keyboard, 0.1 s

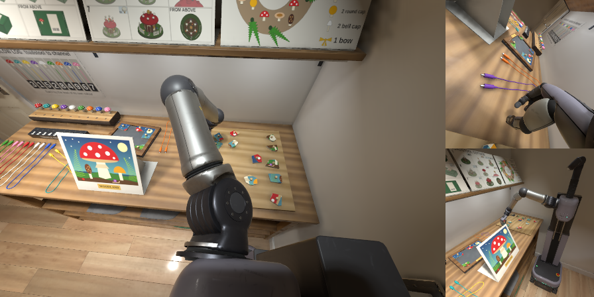R -122 606 542, 0 100 0, -91 0 42, 10, tips 12 23 104, 13 55 106, 5 37 62, -8 34 56. Base. Head -85 52. Camera 681, 0 79 61, 100 0 0

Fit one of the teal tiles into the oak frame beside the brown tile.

> d16 f3 e1 x1
